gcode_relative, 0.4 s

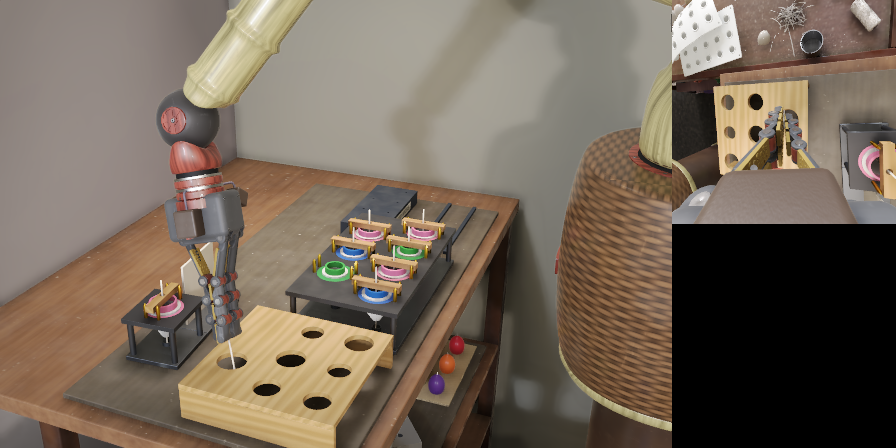R 588 368 117, -27 24 -93, 96 2 -27, 1. Base. Camera 89 1158 687, 36 -84 -41, -92 -39 0

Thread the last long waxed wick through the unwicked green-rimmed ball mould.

G91 G1 X-3.4 Y5.9 Z2.6 A-6.8 B-13.2 C0.8 S0.1
